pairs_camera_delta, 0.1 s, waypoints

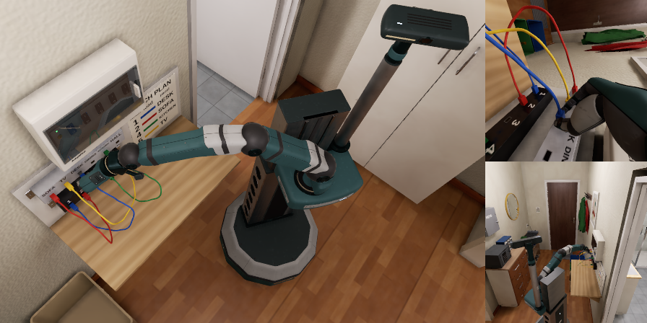R -511 55 1198, -60 -8 79, -62 67 -40, 4, tips 15 32 124, 16 58 126, 7 45 63. Base. Camera 1373, 11 -48 -87

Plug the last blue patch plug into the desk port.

position x=-2 y=-1 z=+1 rotation rx=-0.8 ry=+0.1 rz=-0.2 grip=-4 thumb thumb_x=+1 thumb_y=+11 thumb_z=-3 index index_x=+2 index_y=-12 index_z=-4 middle middle_x=+0 middle_y=+0 middle_z=+0 | base forward=+0 left=+0 turn_left=+0.0
